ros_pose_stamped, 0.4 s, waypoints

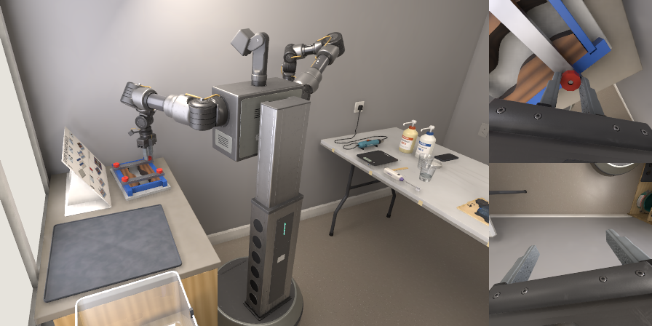R 364 -505 337, 0 0 -100, 0 100 0, 110. L 617 274 83, 0 -1 -100, 50 -87 0, 31. Base. Camera -939 873 869, 69 -57 -45, -62 -78 4
right_pose: {position: {x: 0.3643, y: -0.5052, z: 0.3367}, orientation: {x: 0.000, y: 1.000, z: 0.000, w: 0.000}}
right_gripper: {position: 0.1100}
left_pose: {position: {x: 0.6171, y: 0.2744, z: 0.0825}, orientation: {x: 0.966, y: 0.259, z: -0.001, w: 0.003}}
left_gripper: {position: 0.0308}
base: {forward: 0.0000, left: 0.0000, turn_left: 0.000}

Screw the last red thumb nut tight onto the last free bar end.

right_pose: {position: {x: 0.3641, y: -0.5044, z: 0.3363}, orientation: {x: 0.000, y: 1.000, z: 0.000, w: 0.000}}
left_pose: {position: {x: 0.6180, y: 0.2743, z: 0.0827}, orientation: {x: 0.998, y: -0.061, z: 0.000, w: 0.001}}
left_gripper: {position: 0.0220}
base: {forward: -0.0008, left: 0.0000, turn_left: 0.000}
